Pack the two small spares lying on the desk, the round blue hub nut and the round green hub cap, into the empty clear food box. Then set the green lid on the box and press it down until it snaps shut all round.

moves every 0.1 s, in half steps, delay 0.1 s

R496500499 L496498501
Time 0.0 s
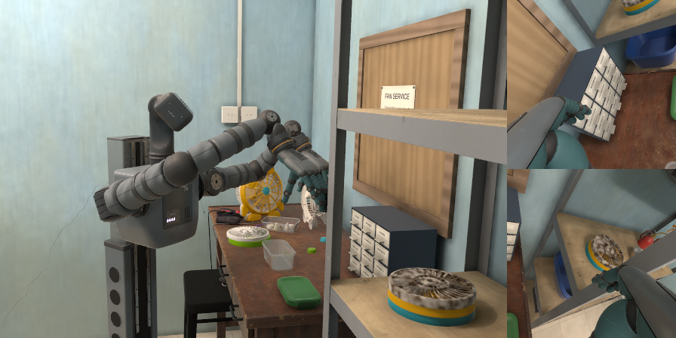C509 R534563532500600500582500442096t515488623i521606624m504606625r487607622l472604602e458540515 L553575622500600500418500558096t515512623i521394624m504394625r487393622l472396602e504568679

R496496499 L496496499
R496486501e503488503 L498486498e500484500
R496470501e503472503 L498472500e500472500
R496458501e503462503 L496458501e500458500
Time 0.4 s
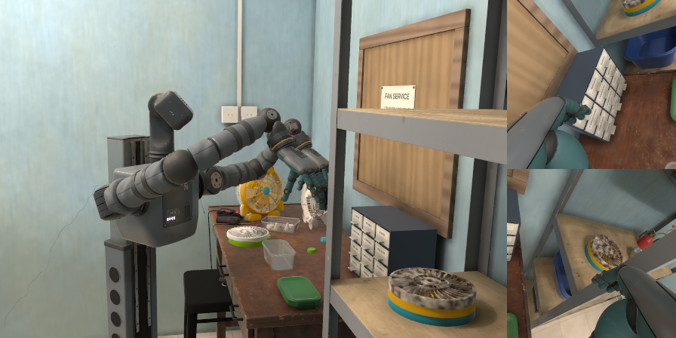C509 R534561532500600500582500442096t515488623i521606624m504606625r487607622l472604602e458539515 L553573622500600500418500558096t515512623i521394624m504394625r487393622l472396602e504566679

R496452499e503456505 L496450499e498448500
R498450498e504454507 L496448499e498446500
R498452498e503456505 L496452501e498450500
R496458501e503460503 L498458500e500456500
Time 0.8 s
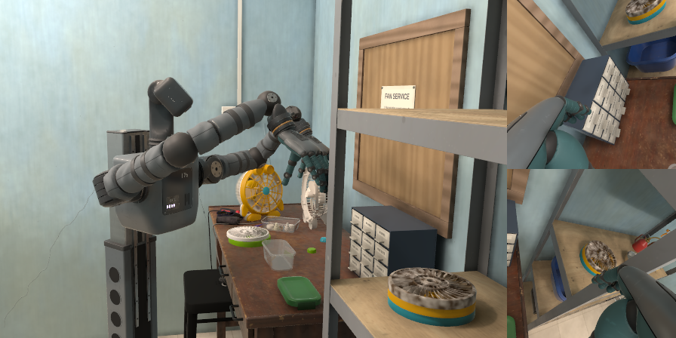C509 R534550532500600500582500442096t515488623i521606624m504606625r487607622l472604602e458529516 L553562622500600500418500558096t515512623i521394624m504394625r487393622l472396602e504556679

R496460501e502462502 L498460498e500458500
R496458499e503460503 L496458499e500456500
R496458499e503460503 L496458501e500458500
R496458499e503460503 L496458501e500458500
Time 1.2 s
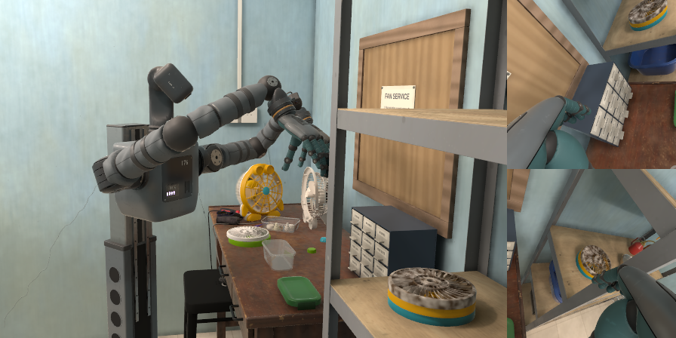C509 R534541532500600500582500442096t515488623i521606624m504606625r487607622l472604602e458520516 L553552622500600500418500558096t515512623i521394624m504394625r487393622l472396602e504546679

R496460499e503462503 L496460499e500460500
R496462499e503464503 L496460499e500460500
R496464499e505464503 L496462501e500460500
R496466501e504466501 L496466501e502466500
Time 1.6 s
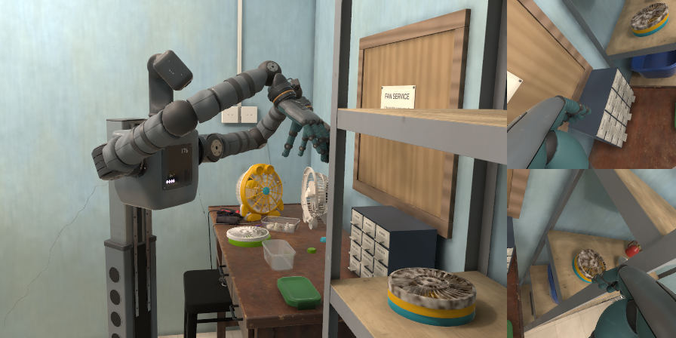C509 R534532532500600500582500442096t515488623i521606624m504606625r487607622l472604602e458511516 L553544622500600500418500558096t515512623i521394624m504394625r487393622l472396602e504537679

R496478501e503472497 L496476499e502478500
R498490498
R498498498
hold
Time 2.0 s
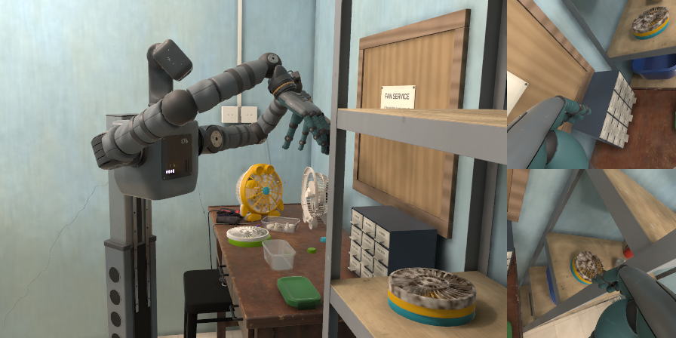C509 R534528532500600500582500442096t515488623i521606624m504606625r487607622l472604602e458505515 L553540622500600500418500558096t515512623i521394624m504394625r487393622l472396602e504533679

hold
L496496501
hold
Li499500500m500507500r500502500
Li497500500m500533494r500520501l501508504
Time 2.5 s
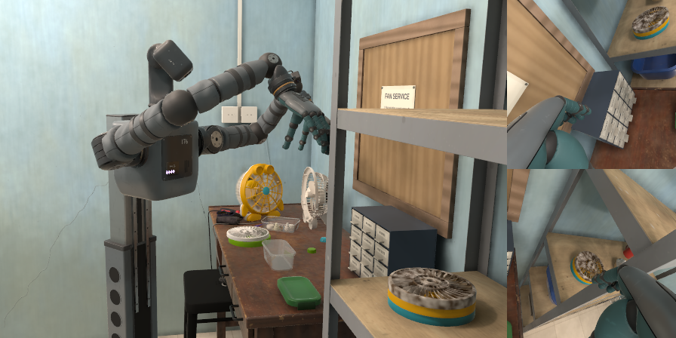C509 R534528532500600500582500442096t515488623i521606624m504606625r487607622l472604602e458505515 L553540622500600500418500558096t515512623i521394624m504394625r487393622l472396602e504533679

Li495500500m501555473r501551487l503537506
Li495500500m502551457r502562458l507561486
Lm502528461r502542447l506553460
Lr502516462l505527456
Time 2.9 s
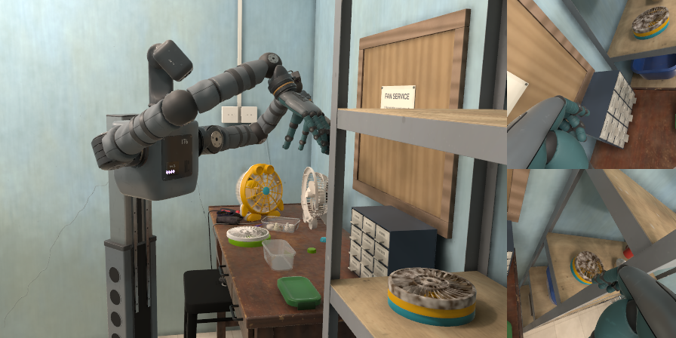C509 R534528532500600500582500442096t515488623i521606624m504606625r487607622l472604602e458505515 L553540622500600500418500558076t515512623i516395624m505448600r488445607l474435607e504533679

Lm500503491r501502486l501504474
Lm500500494r500500498l500500491
Lm500500496r500500498
Ll500500498
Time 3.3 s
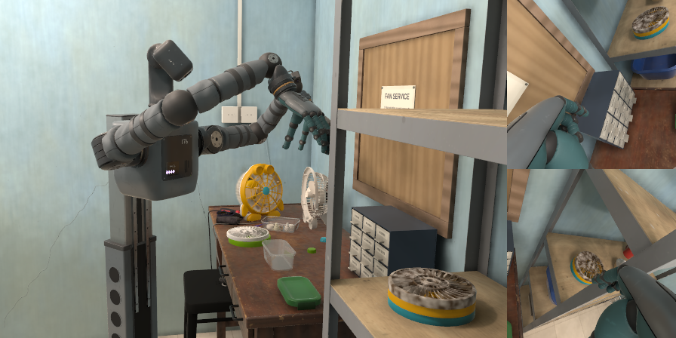C509 R534528532500600500582500442096t515488623i521606624m504606625r487607622l472604602e458505515 L553540622500600500418500558072t515512623i515395624m506457577r490461570l479461564e504533679

Lr500500498l500500498
Lr500500498
Ll500500498
Lr500499499
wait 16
L501516516t500495502i500511502
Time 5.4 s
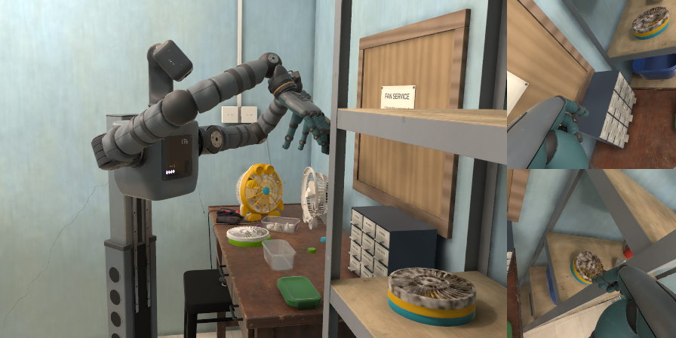C509 R534528532500600500582500442096t515488623i521606624m504606625r487607622l472604602e458505515 L553540622500600500418500558072t515512623i515395624m506457575r490460566l478461560e504533679

L506536536502498498500t500489502i500517502
L511554553t500489501i500516501
L513564563504498499500t500488500i500511500
L515572568504498499500t500490500i500511500e478580490
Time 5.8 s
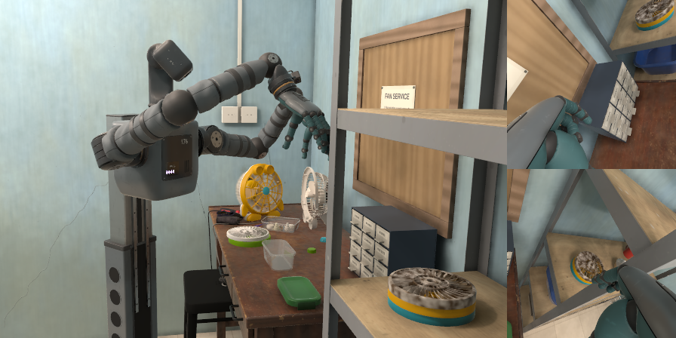C509 R534528532500600500582500442096t515488623i521606624m504606625r487607622l472604602e458505515 L555549631501600500418501557052t515501625i515412626m506457575r490460566l478461560e505546677

L515574572505498497500t500489500i500505500e458562507
L514574575505496497500t500489500i500504500e458552507
L516574574505496497500t500497500i500504500e465548499
L517574572505496497500t501486498i502518497m500500497r500500498l501499498
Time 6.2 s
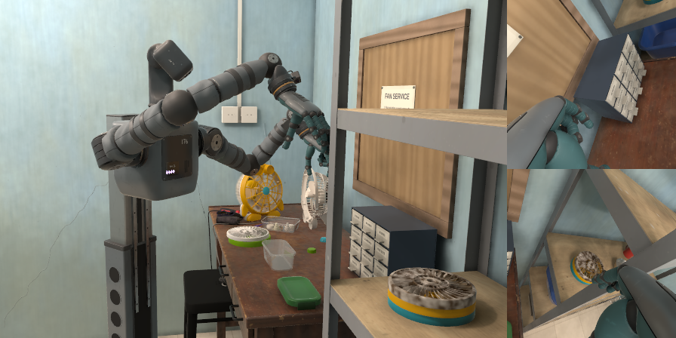C509 R534528532500600500582500442096t515488623i521606624m504606625r487607622l472604602e458505515 L559566648502600503416500555036t515488625i515419626m506457575r490460566l478461560e497562677

L517574570505496497500t500499500i500502500m500500499r500500499l501500500
R496500499 L515574570505496497500t500499500i500499500
L515574572i499492501m500500502r500500501l500500501
L515572572503496497500m500500501
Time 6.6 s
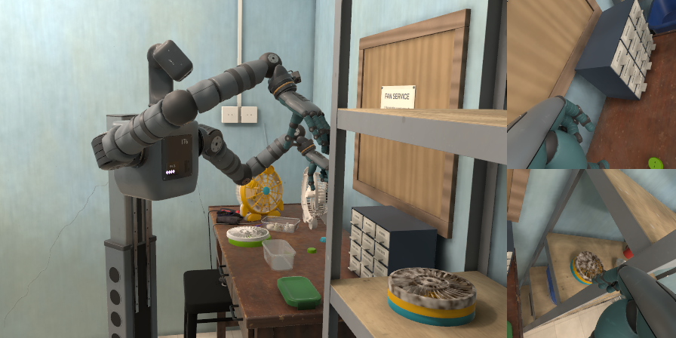C509 R534528532500600500582500442096t515488623i521606624m504606625r487607622l472604602e458505515 L564583664504600506415500552029t515485624i516425625m506457573r490460565l479461560e490571676

L515574572505496497500
L517574570505496497500
L517574570505496497500
L516574568i500499500
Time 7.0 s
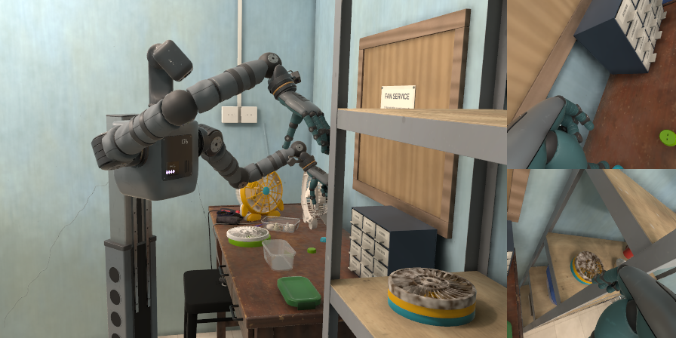C509 R534528532500600500582500442096t515488623i521606624m504606625r487607622l472604602e458505515 L568600680505599509413500550031t515485625i515422625m506457574r490460566l479461560e487574675

L515578562503498497500
L512580547503496497500
L507578531503496497500t500499500
L501564516503498497500
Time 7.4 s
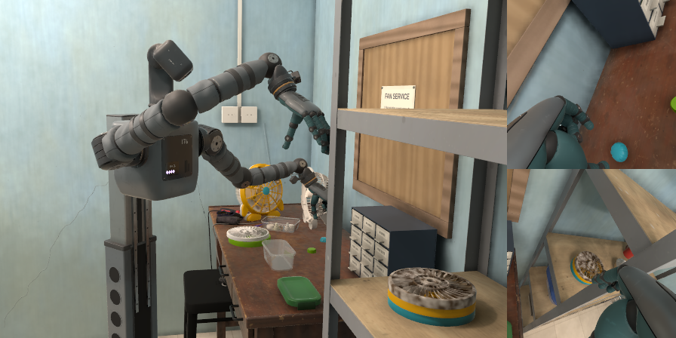C509 R534528532500600500582500442096t515488623i521606624m504606625r487607622l472604602e458505515 L572618693505599511412500548031t515485625i515422625m506457574r490460566l479461560e490574674

L499546504
L498522500502500498500
hold
hold
